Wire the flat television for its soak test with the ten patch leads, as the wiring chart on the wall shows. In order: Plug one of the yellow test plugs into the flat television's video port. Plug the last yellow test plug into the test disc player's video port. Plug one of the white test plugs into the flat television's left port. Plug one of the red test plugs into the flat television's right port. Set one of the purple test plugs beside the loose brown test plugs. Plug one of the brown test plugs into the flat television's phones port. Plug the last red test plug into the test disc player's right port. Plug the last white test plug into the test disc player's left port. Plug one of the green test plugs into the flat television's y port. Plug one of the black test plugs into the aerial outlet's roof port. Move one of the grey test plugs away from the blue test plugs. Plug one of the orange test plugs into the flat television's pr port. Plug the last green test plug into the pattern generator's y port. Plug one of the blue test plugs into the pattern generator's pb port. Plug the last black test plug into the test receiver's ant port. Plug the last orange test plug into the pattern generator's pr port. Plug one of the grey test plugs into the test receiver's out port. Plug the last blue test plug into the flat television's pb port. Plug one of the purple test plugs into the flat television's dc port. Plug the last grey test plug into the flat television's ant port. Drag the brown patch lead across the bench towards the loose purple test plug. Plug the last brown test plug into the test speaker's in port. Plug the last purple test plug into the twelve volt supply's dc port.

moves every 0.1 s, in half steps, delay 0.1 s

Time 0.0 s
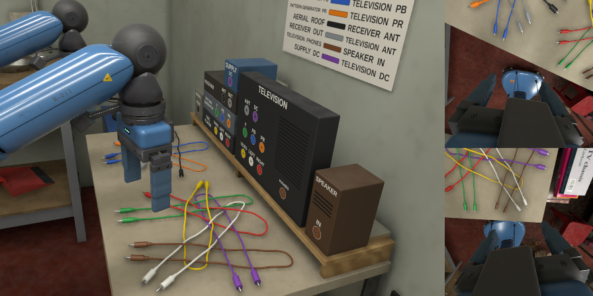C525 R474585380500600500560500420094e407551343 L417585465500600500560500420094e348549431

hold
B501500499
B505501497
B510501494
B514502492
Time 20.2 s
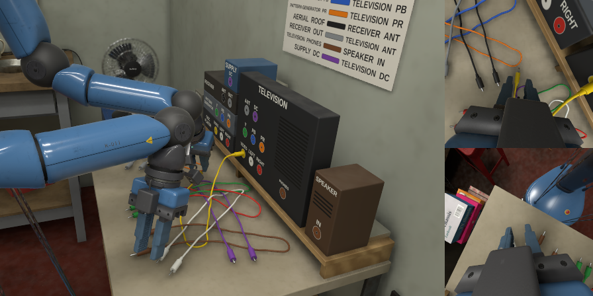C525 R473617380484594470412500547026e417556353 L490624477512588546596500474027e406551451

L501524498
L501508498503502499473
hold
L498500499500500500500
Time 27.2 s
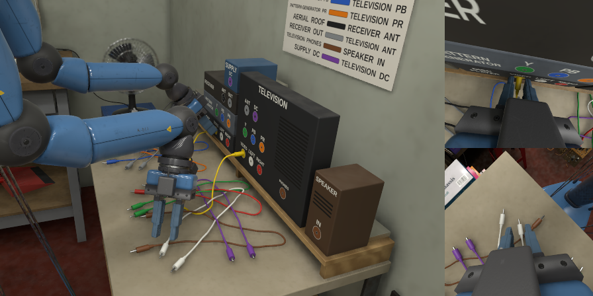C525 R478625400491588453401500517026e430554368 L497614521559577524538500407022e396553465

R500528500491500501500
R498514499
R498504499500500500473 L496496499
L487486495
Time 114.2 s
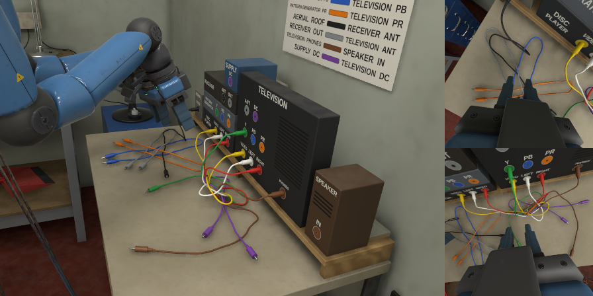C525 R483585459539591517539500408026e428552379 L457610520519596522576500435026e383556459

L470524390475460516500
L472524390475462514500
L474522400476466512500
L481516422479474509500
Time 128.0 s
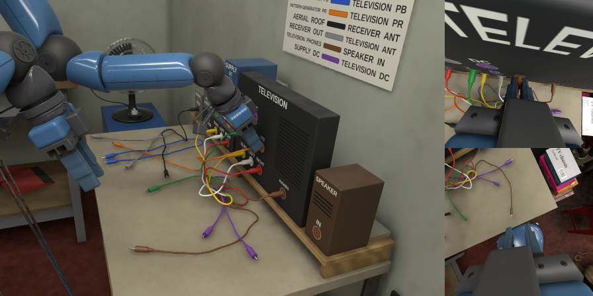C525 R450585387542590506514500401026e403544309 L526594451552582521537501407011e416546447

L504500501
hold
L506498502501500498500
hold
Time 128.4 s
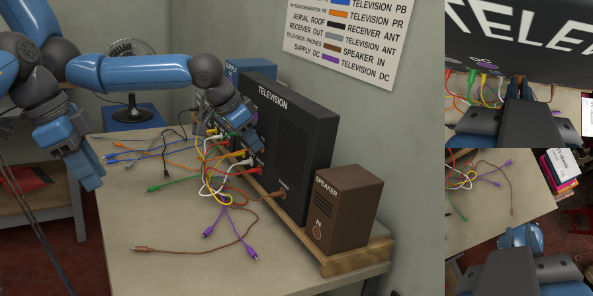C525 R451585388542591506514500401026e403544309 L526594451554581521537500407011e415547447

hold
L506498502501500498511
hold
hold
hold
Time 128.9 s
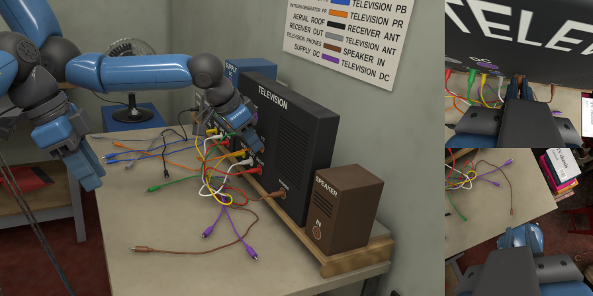C525 R451585388542591506514500401026e403544309 L526594451554582522537500407011e415547447

hold
hold
L498498499
L483482494
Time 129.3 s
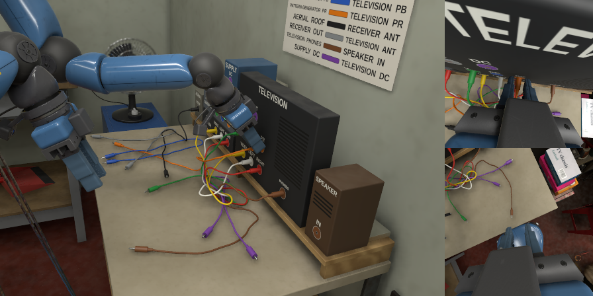C525 R451585388542591506514500401026e403544309 L526594451554581522537500407022e415546447

L465466486500502500505
L441466480499514502500
L428476476499528504500
L432498487499546504500
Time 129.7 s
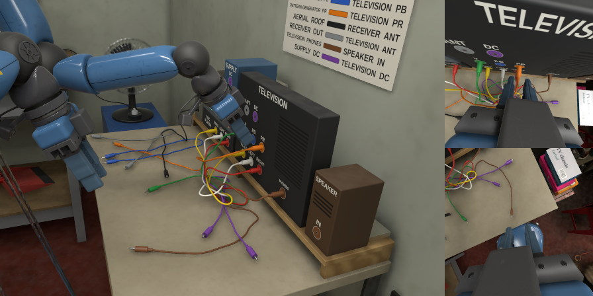C525 R451585388542591506514500401026e403544309 L517588448555582517530500405026e408550447

L447520499500564506500
L455530504501570509500
L455530504502572507500
L454530504502572507500
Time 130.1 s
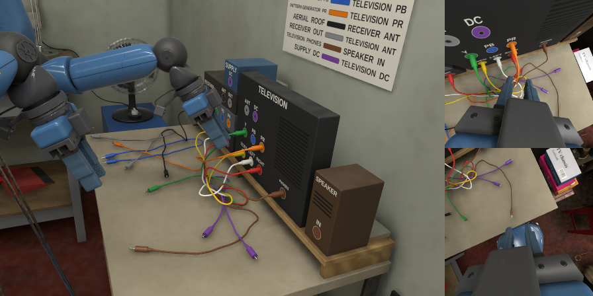C525 R451585388542591506514500401026e403544309 L505591447553584491483500401027e395554451

L451530505502572507500
L451528505504572506500
L450528507504570506500
L450528508504570506500
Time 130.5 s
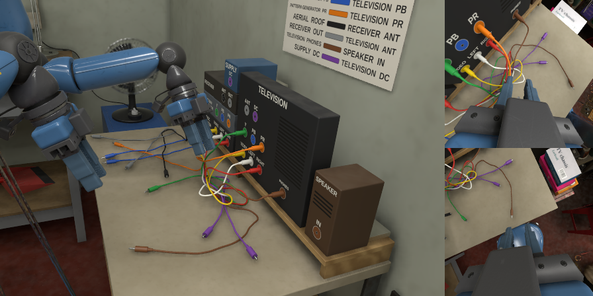C525 R451585388542591506514500401026e403544309 L494598448537587468434500425027e393554454

L449530510507572505500
L447530510507572503500
L448528512507572503500
L448528512507572503500
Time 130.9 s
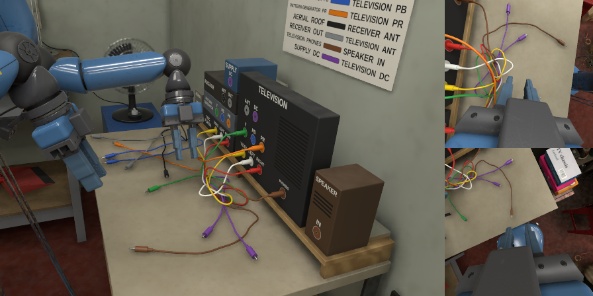C525 R451585388542591506514500401026e403544309 L482605450514590458405500470027e396553457

L447528514508570501500
L449528517509570499500
L450528517507572498500
L451530515507572498500
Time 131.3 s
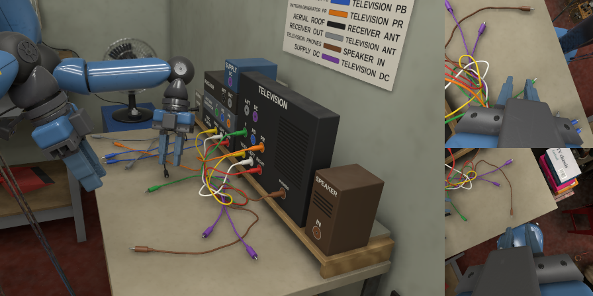C525 R451585388542591506514500401026e403544309 L471611454491592462403500524027e398553457

L453528516507568498500
L463522513505556498500
L472514511503542497500
L484508507503522499500
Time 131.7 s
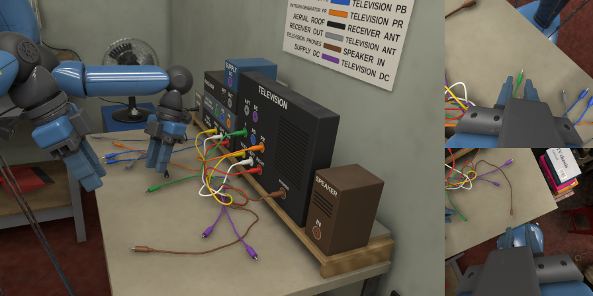C525 R451585388542591506514500401026e403544309 L462617457477594473424500565027e398553457

hold
hold
hold
hold
L500514500493502506500
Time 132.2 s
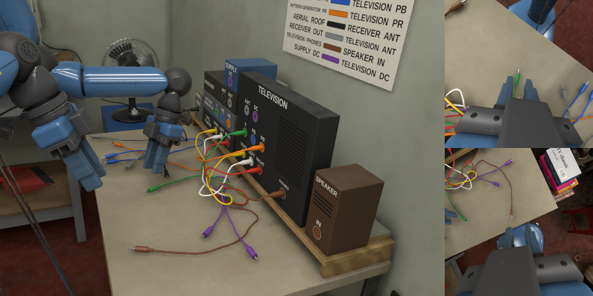C525 R451585388542591506514500401026e403544309 L461617457476594475428500570027e397553456

L500530500484502513500
L504538501479502520500
L506542500479502522500
L504540500483502517500
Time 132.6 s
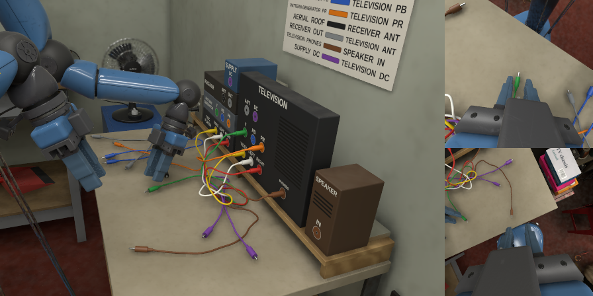C525 R451585388542591506514500401026e403544309 L461624457465587465429500571027e405550459

L500532500490500509500
L498520499497500503500
L498508499500500500473
hold
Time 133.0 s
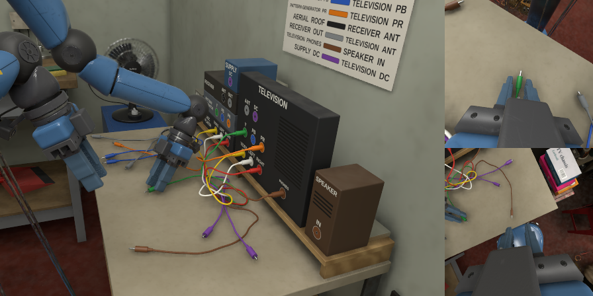C525 R451585388542591506514500401026e403544309 L462630457459582459430500571027e417545463

hold
hold
hold
hold
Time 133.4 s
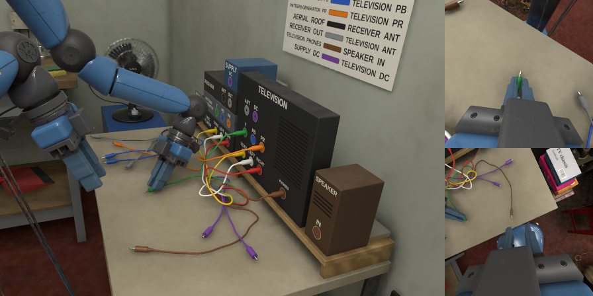C525 R451585388542591506514500401026e403544309 L461630457459582460430500571011e417545463

hold
L499488502503500497500
L499470502511498489500
L499456502514494486500
L501446513516476487500
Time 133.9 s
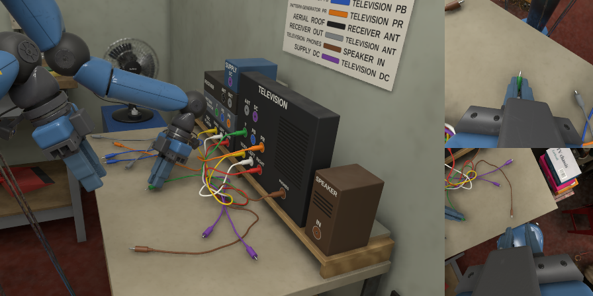C525 R451585388542591506514500401026e403544309 L462627458463585463429500571010e411548461

L506444528513456490500
L509456538506442496500
L511470543497434501500
L514476546495432502500
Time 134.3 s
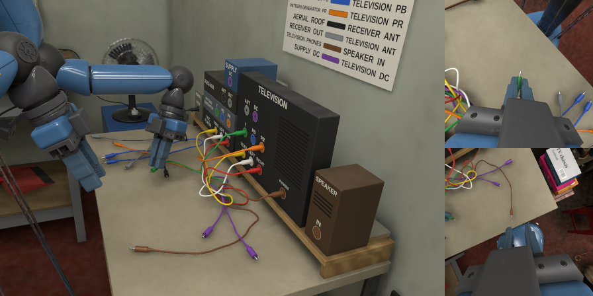C525 R451585388542591506514500401026e403544309 L463616463480591462412500547010e399552460

L516476547495434502500
L514474546496434500500
L514474548496434500500
L514476548496434499500
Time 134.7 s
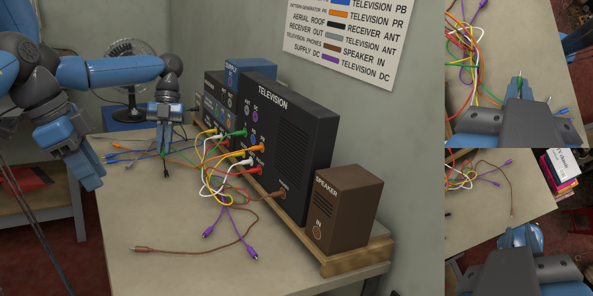C525 R451585388542591506514500401026e403544309 L466611473501589454400500497010e395553463

L515476551496434499500
L515474551496434499500
L514474553496434499500
L513476554497434497500
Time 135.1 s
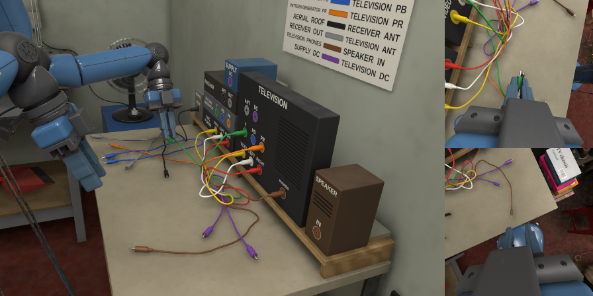C525 R451585388542591506514500401026e403544309 L469605484525587458414500449010e389554463

L514476553497434497500
L513474554497434497500
L511474556500432496500
L511476556500432496500
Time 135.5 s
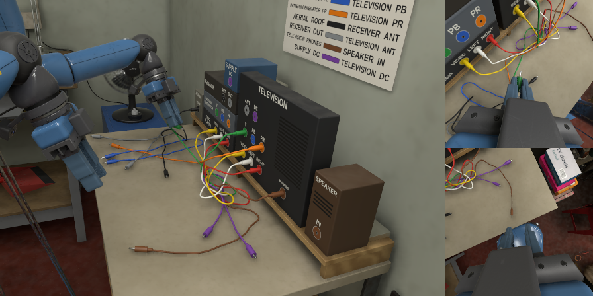C525 R451585388542591506514500401026e403544309 L472600496545585473450499413010e385555461

L510476557500434496500
L509474559500434496500
L510476557501434496500
L520480559501436496500
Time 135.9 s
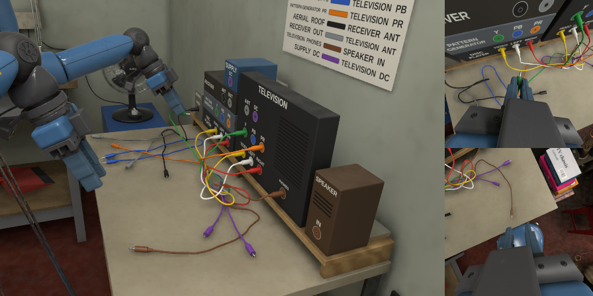C525 R451585388542591506514500401026e403544309 L474594509555583499499500400010e382556458

L529488558501446496500
L538498545501466498500
L539506528501486498500
L523504513
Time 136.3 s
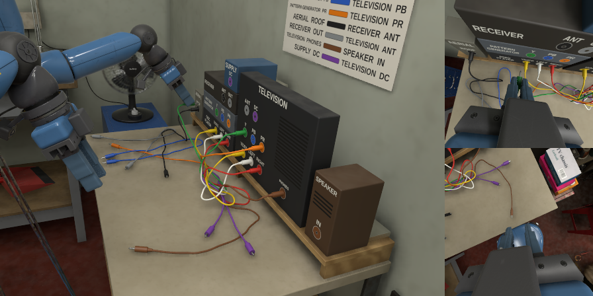C525 R451585388542591506514500401026e403544309 L480592521553582521537500407010e386555461

hold
L498500499
hold
hold
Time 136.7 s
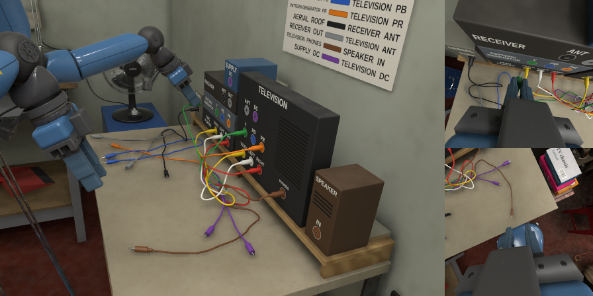C525 R451585388542591506514500401026e403544309 L484592523553582522539500408010e388554462

hold
hold
hold
hold
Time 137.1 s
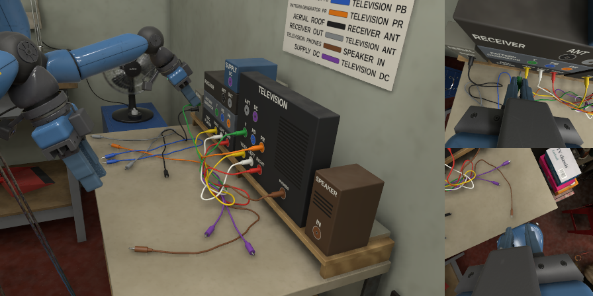C525 R451585388542591506514500401026e403544309 L483592523553582522539500408010e388554462

hold
hold
hold
hold
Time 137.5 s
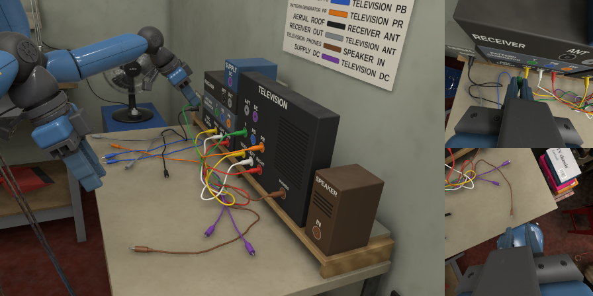C525 R451585388542591506514500401026e403544309 L483592523553582522539500408010e388554462

hold
hold
hold
L513508490499498502500
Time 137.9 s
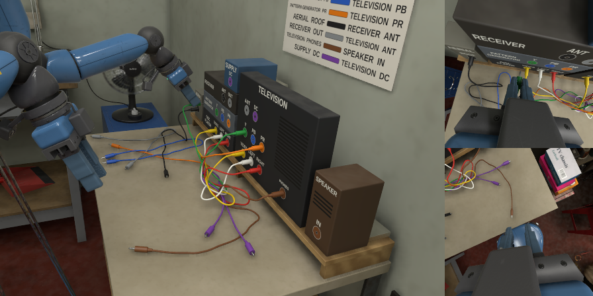C525 R451585388542591506514500401026e403544309 L483592523553582522539500408010e388554462

L524518481
L531522480
L531520482500498500500
L527514491
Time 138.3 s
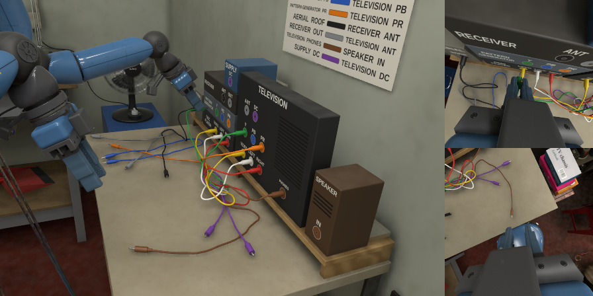C525 R451585388542591506514500401026e403544309 L488596520552582522539500408010e391554463

L523506500
L521500506
L519498507
L519498507
